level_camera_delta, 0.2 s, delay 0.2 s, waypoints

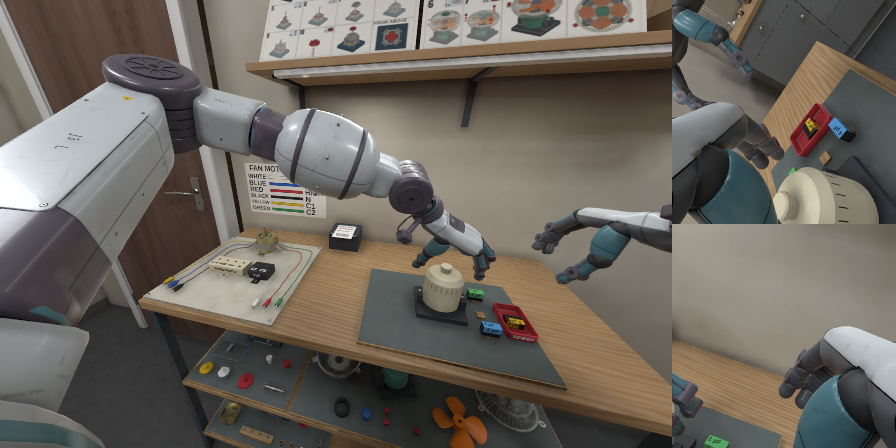R 463 255 407, -27 91 32, 24 -25 94, 70, tips 21 13 153, 30 103 155, 5 103 154. L 276 314 466, 13 91 39, -96 1 29, 119, tips 21 14 152, 30 -126 154, 5 -127 154. Camera 1276, 0 39 92, 100 0 0

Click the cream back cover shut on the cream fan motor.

R500500500500500500501t500500500i500500500m500500500 L455424513500499500500t500500500i500496499m500497500
